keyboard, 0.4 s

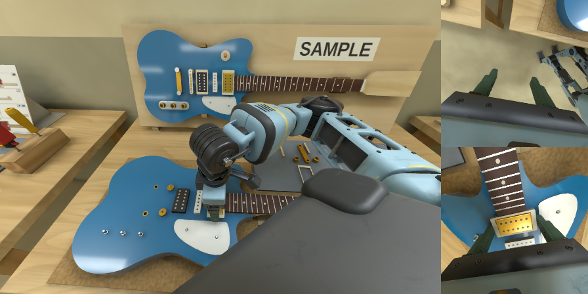R -11 398 187, 0 100 0, -5 0 -100, 88. L -464 272 -92, 0 100 -1, 100 0 -8, 70. Base. Head -32 45. Camera 1303, 0 71 71, 100 0 0

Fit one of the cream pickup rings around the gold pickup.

R> f1 z15 L> x1
